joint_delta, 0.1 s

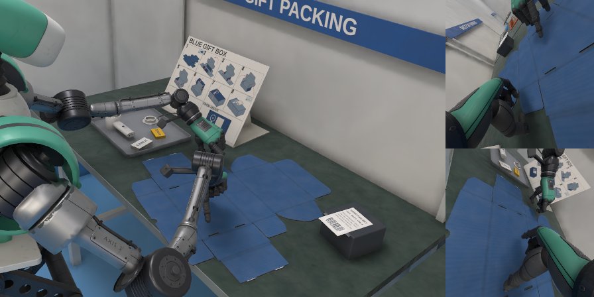R joints 47 29 -49 98 50 -66 -13, 523 -30 40, 10 -6 -99, 51 86 0, 72, tips 15 -12 123, 16 106 124, 6 43 74, -10 40 66, -21 39 59. L joints 58 24 -32 50 79 -65 -82, 668 192 25, 28 -6 -96, -25 96 -14, 22, tips 17 -21 106, 17 -73 108, 6 -43 74, -10 -40 66, -21 -39 60. Torso joints 250. Base. Camera -33 -926 817, 48 73 -49, 85 -52 6

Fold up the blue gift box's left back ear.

R499500500498500501499499t500500500i500500500m500500500r500500500l500500500 L500499500498500500499501t500500500i500500500m500500500r500500500l500500500 B500500500
